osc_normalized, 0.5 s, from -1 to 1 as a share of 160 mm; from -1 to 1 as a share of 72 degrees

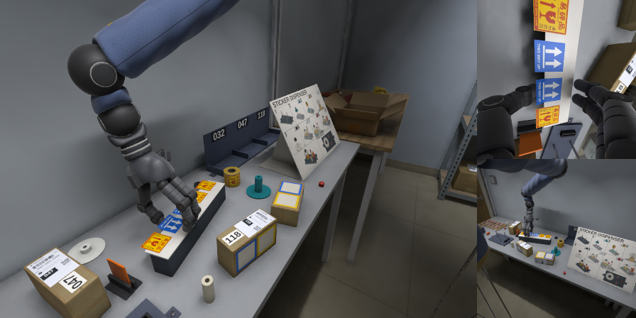R 774 -50 74, -35 2 -94, -94 4 35, 62, tips 0 -43 177, 15 41 178, -15 41 178. Base. Camera 487 318 458, 28 -85 -45, -95 -30 -3

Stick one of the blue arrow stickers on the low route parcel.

[0.031, -0.001, 0.007, 0.001, 0.000, 0.008, 0.30, 0.000, 0.031, 0.000, 0.000, -0.033, -0.005, 0.000, -0.033, 0.000, 0.000, 0.000, 0.000]
